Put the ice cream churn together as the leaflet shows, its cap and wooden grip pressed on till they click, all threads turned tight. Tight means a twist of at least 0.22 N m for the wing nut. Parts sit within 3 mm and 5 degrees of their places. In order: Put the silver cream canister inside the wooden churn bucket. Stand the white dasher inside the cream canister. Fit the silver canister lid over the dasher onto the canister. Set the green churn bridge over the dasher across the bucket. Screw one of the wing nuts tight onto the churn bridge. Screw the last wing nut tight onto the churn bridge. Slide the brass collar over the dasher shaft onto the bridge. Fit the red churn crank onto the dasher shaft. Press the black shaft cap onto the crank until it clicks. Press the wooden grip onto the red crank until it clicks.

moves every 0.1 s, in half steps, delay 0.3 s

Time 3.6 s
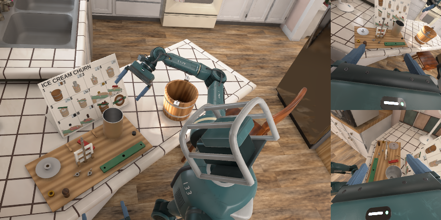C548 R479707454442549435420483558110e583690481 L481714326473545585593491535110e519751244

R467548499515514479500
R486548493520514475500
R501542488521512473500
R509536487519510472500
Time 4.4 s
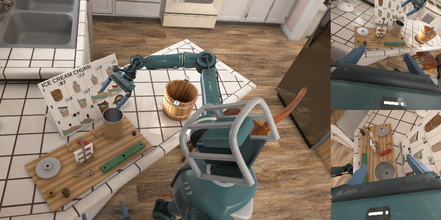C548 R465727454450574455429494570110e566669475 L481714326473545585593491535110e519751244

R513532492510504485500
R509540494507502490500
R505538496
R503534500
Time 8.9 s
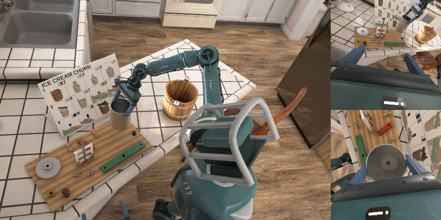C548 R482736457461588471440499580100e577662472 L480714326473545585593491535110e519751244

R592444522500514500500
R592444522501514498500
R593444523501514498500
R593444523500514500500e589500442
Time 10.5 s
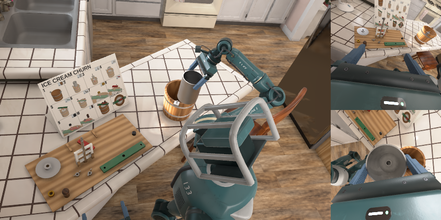C548 R561699476452587490479500598100e642688444 L481714326473545585593491535110e519751244

R503522500e498530506
R502512501e498522506
R500508500e497510505
R500504500e498506503
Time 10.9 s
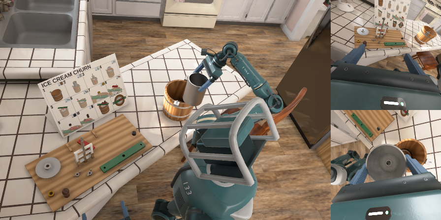C548 R565705477452587491481500598100e643696444 L481714326473545585593491535110e519750244

hold
R500500500
hold
hold
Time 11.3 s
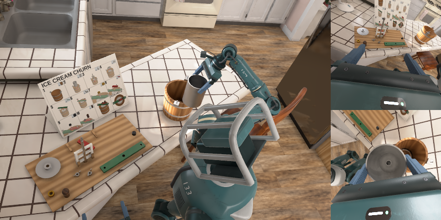C548 R565707478452587490481500598100e643698444 L481714326473545585593491535110e519750244

R496498512
R489500529
R481502552501500498500
R474504572
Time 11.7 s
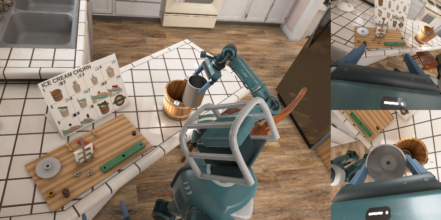C548 R565707478452587490481500598100e642698445 L481714326473545585593491535110e519751244

R470504582
R471508580
R475518568
R481534552
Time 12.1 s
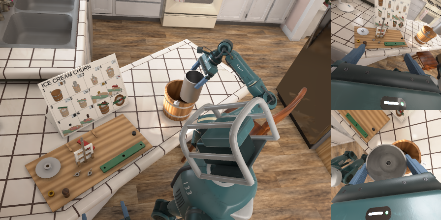C548 R560708490453588491481500598100e635695454 L481714326473545585593491535110e519751244

R491556530
R498574510e511524491
R502584501
R500586500
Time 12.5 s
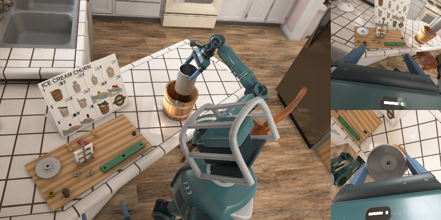C548 R555714504453588491481500598100e631695459 L481714326473545585593491535110e519751244

R500586500
R500584500
R503576500e502518494
R503564500e502518497
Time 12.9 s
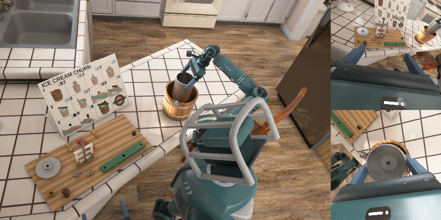C548 R555732504453588491481500598100e633699457 L481714326473545585593491535110e519750244

R501544498e501512498
R501530498
R500520500
R500516500
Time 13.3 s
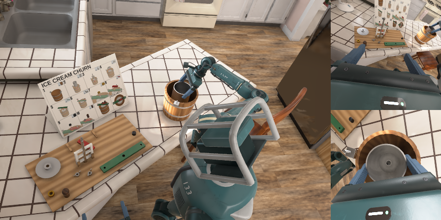C548 R555748504453588491481500598100e634702456 L481714326473545585593491535110e519751244

R500514500
R500512500
hold
hold
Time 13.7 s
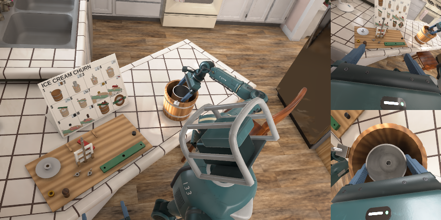C548 R555753504453588491481500598100e634703456 L481714326473545585593491535110e519751244

hold
hold
hold
R500500500500502500511
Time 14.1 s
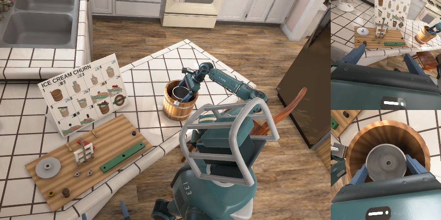C548 R555754504453588491481500598100e634703456 L481714326473545585593491535110e519751244

hold
hold
hold
hold
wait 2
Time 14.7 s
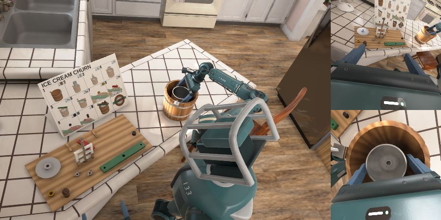C548 R555754504453588491482500598110e634703456 L481714326473545585593491535110e519751244

R500486500
R500468500
R498444496
R491428492500500500460e499490502
R474426477500500500460e498492506
R454436461500502503460
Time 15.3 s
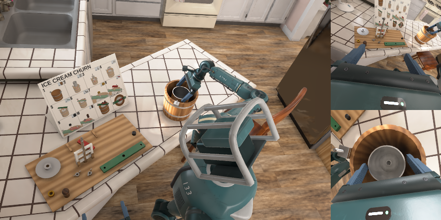C548 R555748504453588491482500598110e634701456 L481714326473545585593491535110e519751244

R436452445500504503460
R422464436499504502460
R419478431499504502460
R417486430499504504466e471498528
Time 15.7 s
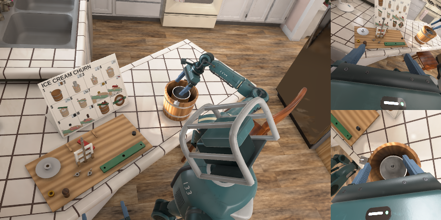C548 R546734496452587492484500599081e633699457 L481714326473545585593491535110e519751244

R417490430499504504500
R417490430499506504500
R417490430
R417490430499504502500
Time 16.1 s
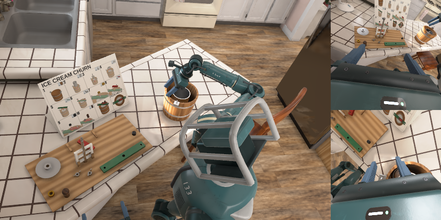C548 R528730481450586494487500599045e626697464 L481714326473545585593491535110e519750244

R417490430498506503500
R418490428499506504500
R418490428500504503500
R417490430500504503500
